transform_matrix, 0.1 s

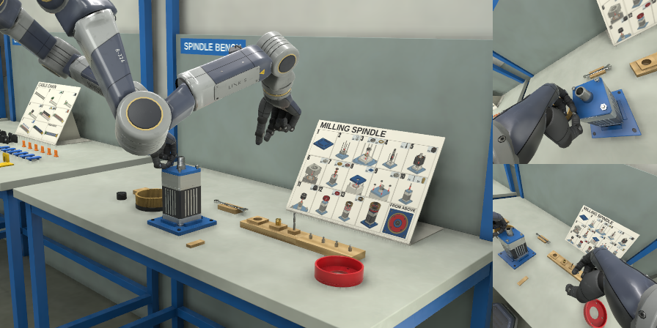R 465 -349 1153, -8 33 -94, 96 26 1, 12, tips 15 28 125, 15 66 125, 6 44 74, -10 40 66, -21 39 60. L 480 35 1009, 0 0 -100, -95 -32 0, 0, tips 18 -35 106, 19 -56 108, 6 -44 65, -10 -41 58, -22 -41 53. Base. Camera -478 -1222 1382, 70 68 -22, 70 -71 1
right matrix: -0.249 0.965 -0.084 0.465 0.906 0.263 0.331 -0.349 0.341 0.006 -0.940 1.153; gripper: 0.012; thumb: 0.015 0.028 0.125; index: 0.015 0.066 0.125; middle: 0.006 0.044 0.074; ring: -0.010 0.040 0.066; little: -0.021 0.039 0.060
left matrix: 0.325 -0.946 0.002 0.480 -0.946 -0.325 0.002 0.035 -0.001 -0.003 -1.000 1.009; gripper: 0.000; thumb: 0.018 -0.035 0.106; index: 0.019 -0.056 0.108; middle: 0.006 -0.044 0.065; ring: -0.010 -0.041 0.058; little: -0.022 -0.041 0.053
base: 0.000 0.000 0.000

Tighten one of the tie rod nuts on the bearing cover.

right matrix: -0.249 0.965 -0.084 0.465 0.907 0.263 0.329 -0.350 0.340 0.006 -0.940 1.152; gripper: 0.011; middle: 0.006 0.044 0.075; little: -0.021 0.039 0.059
left matrix: -0.070 -0.998 0.002 0.480 -0.998 0.070 0.001 0.036 -0.001 -0.002 -1.000 1.008; thumb: 0.018 -0.042 0.103; index: 0.020 -0.048 0.104; middle: 0.006 -0.044 0.064; little: -0.021 -0.041 0.052
